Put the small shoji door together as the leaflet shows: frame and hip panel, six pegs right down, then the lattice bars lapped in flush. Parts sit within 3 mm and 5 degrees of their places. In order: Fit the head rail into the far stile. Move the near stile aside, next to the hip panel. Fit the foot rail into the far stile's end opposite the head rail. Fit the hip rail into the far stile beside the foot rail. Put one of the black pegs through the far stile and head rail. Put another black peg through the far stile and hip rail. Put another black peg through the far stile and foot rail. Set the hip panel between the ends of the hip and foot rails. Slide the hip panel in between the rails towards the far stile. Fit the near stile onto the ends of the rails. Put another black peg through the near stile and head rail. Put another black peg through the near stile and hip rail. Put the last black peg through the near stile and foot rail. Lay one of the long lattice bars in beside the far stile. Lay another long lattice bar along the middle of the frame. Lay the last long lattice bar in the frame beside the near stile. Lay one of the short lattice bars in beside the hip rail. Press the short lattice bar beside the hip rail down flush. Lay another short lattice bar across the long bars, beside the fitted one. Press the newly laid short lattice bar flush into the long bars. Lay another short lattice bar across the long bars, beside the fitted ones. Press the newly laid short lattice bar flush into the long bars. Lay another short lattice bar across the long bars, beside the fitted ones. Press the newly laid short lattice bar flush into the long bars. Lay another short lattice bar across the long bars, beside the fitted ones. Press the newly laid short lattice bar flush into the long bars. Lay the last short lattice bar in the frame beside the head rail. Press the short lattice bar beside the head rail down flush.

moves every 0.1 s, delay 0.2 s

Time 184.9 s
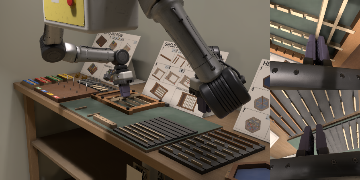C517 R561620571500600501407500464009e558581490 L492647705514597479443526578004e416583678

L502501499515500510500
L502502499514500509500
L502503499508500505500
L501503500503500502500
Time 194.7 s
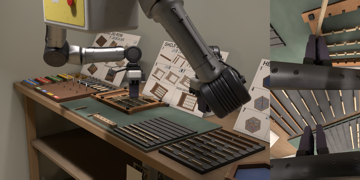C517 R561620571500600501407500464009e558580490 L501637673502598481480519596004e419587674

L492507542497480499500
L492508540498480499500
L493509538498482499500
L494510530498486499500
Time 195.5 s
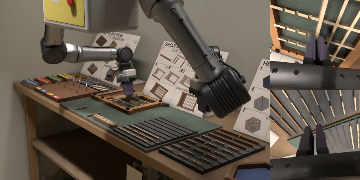C517 R561620571500600501407500464009e558581490 L496643699513597477443526578004e417585676

L500500500
hold
L500502500
L500505500
L500506500499500501500
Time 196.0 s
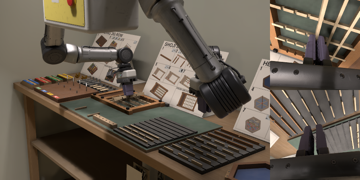C517 R561620571500600501407500464009e558581490 L496644699513597478443526578004e417585676

L500505500
L499503500
L499502500500499500500
L498502501
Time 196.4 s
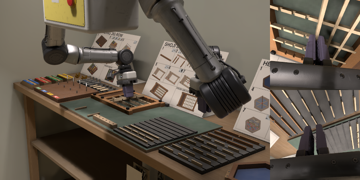C517 R561620571500600501407500464009e558581490 L496646699512596477442526577004e418586676

L499501502500498500500
L500501503
L503501503501499500500
L504501503501500499500
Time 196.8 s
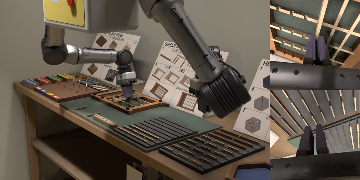C517 R561620571500600501407500464009e558581490 L496646700513596477441526576004e417586675

L503501502502500498500
L502502502502501498500
L501501502501502498500
L501501502504502501500
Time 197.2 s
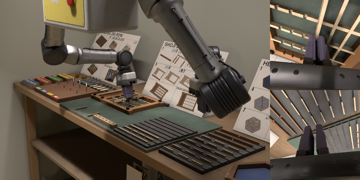C517 R561620571500600501407500464009e558581490 L496647700514597479442526577004e417586675

L501501501510501506500
L502501500514500510500
L502502500515500510500
L502502500512500508500
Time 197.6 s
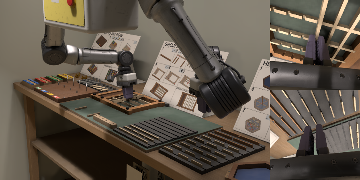C517 R561620571500600501407500464009e558581490 L496647700507599490442512580004e418586675

L502503500
L500503500
L498502500
L498500499
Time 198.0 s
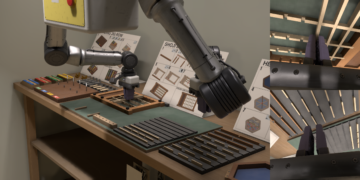C517 R561620571500600501407500464009e558581490 L496648700500600500441500581004e420587675

L499500497
L502500498
L504501500
L504500502
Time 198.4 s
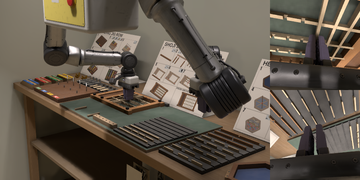C517 R561620571500600501407500464009e558581490 L496648699500600500441500581004e419587675

L502500502
L501500502
hold
hold
L501500500500500500500
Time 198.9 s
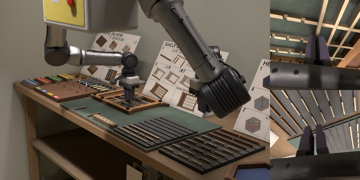C517 R561620571500600501407500464009e558581490 L496648699500600500441500581004e420587675

hold
hold
hold
L500500500
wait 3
L500500500500500500510
L500500500500500500509
hold
hold
L500499500
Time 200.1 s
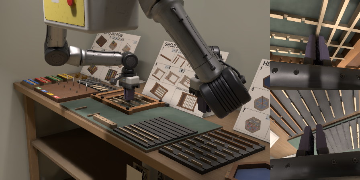C517 R561620571500600501407500464009e558581490 L496648699500600500441500581010e420587675

L500495499
L500491498
L503494495
L505499493
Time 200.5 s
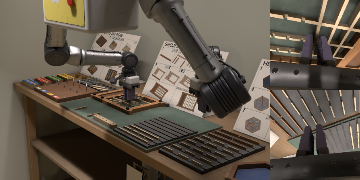C517 R561620571500600501407500464009e558581490 L496647699500600500441500581013e419586675

L505504494
L503507498
L501507501
L501505502
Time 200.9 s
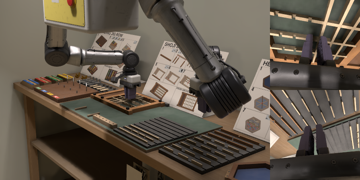C517 R561620571500600501407500464009e558581490 L498647697500600500441500581013e421587674

L501503501
hold
hold
L501497500
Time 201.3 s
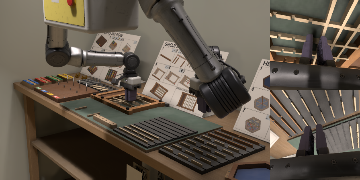C517 R561620571500600501407500464009e558580490 L498648697500600500441500581013e421588674

L501492499500501499500
L501486494500503499500
L501483486500507500504
L503485473500512500500
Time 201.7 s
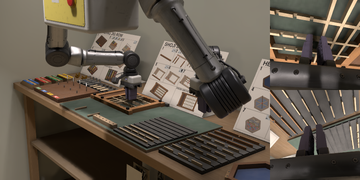C517 R561620571500600501407500464009e558581490 L498645696501600500443500582013e420587675

L505490463500517500500
L504493457500520501500
L505493456500520500500
L505493456500520500500
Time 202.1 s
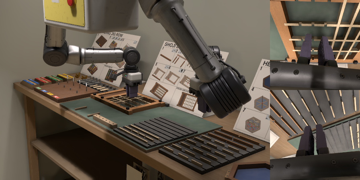C517 R561620571500600501407500464009e558581490 L500640683500600500462500593017e419587674

L505495456499520500500
L505497456499520500500
L505498457500520500500
L505499457500520500500
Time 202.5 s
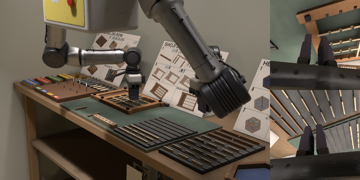C517 R561620571500600501407500464009e558581490 L502638664501600500490500600017e421589672

L505500457500520500500
L506500456500520500500
L505500456500520500500
L505500456499520500500
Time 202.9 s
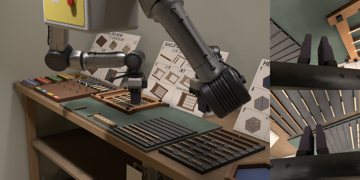C517 R561620571500600501407500464009e558581490 L504638646501600500520499598017e425592668

L505501457499520500500
L505502457500520500500
L505504457500520500500
L505506457500520500500
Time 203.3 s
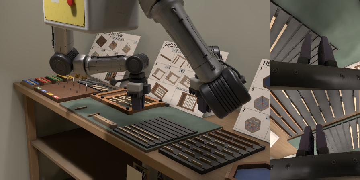C517 R561620571500600501407500464009e558581490 L506638628500600500547500588017e432596663

L505507457500520500500
L505508457500519500500
L505507458500519500500
L504506467500515500500
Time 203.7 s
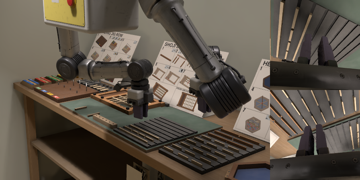C517 R561620571500600500407500464009e558581490 L509641610500600500570500571017e441599656

L503504478500510500500
L501502490500505500500
L500500496
hold
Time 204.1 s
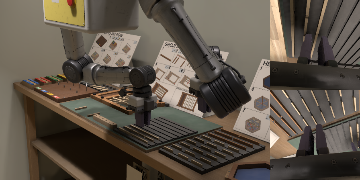C517 R561620571500600501407500464009e558581490 L510643600500600501581499559017e446600651

hold
L502508502
L504515504
L504517504
L502513501
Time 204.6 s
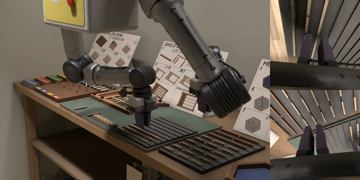C517 R561620571500600501407500464009e558581490 L510645600501600500581499559017e446600651

L500508500
hold
hold
L500500500500500500483
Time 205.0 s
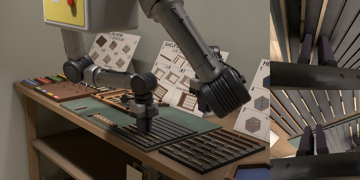C517 R561620571500600501407500464009e558581490 L511650601501600500581499559017e446600651

hold
hold
hold
hold
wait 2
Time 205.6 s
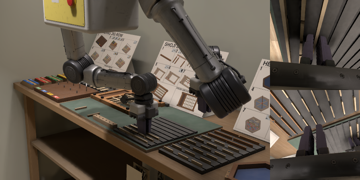C517 R561620571500600501407500464009e558581490 L511650601501600500581499559005e446600651

hold
L500499500
L500495500
L500490501
L500483502499499501500
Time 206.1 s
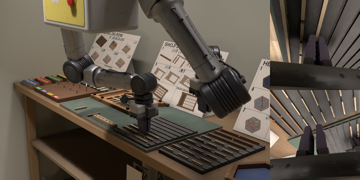C517 R561620571500600501407500464009e558581490 L511649601501600500581499559004e446600651

L499478505499498501500
L498480516499493501500
R498501501500500500504 L496486527499487502500
R491503503500499500500 L495491536499483503500
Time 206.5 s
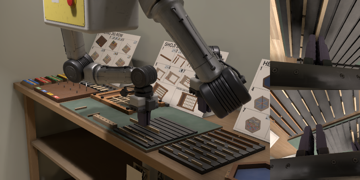C517 R561620571500600501407500464009e558580490 L511641603500600499578501562004e446600653

R482506506500497500500 L494492539498481503500
R469511511500495500500 L494493541498480502500
R457516515500493500500 L494494542498480502500
R450518517500492500500 L494495541498480502500
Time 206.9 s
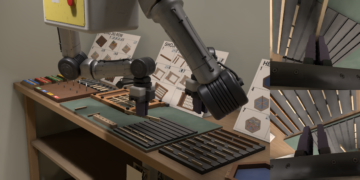C517 R554622574500600501408500461013e555584492 L508637619497600496559505581004e438597659

R451517516500492500500 L495497540497480502500
R451517516500493500500 L495499541497480502500
R451517516500493500500 L495500542497480501500
R451517517500492500500 L495501541497480501500
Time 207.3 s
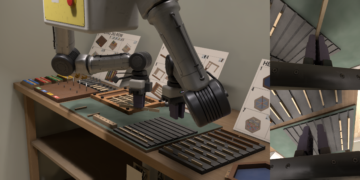C517 R534630581500600500413500451013e546592500 L506636636496599490533510594004e430594665

R454517515500493500500 L495501540497481501500
R465520512500495500500 L496500541497481501500
R477521508500496500500 L495500541497480501500
R489518503 L496501540497480500500
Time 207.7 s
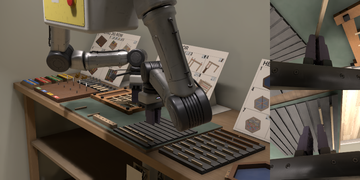C517 R515637587500600500418500443013e537598508 L504636653498599485505515599004e424591669

R497513500 L496502540497480500500
R500507500 L496504541497480499500
R501503500 L496506541497480499500
L495507541497481499500
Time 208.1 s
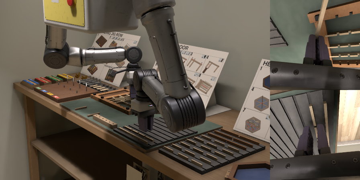C517 R512643588500600500419500441013e535599509 L502637670503598480477520595004e420588672

L496508540497481499500
L497509539498481499500
L497509535498483499500
L498508523499489499500
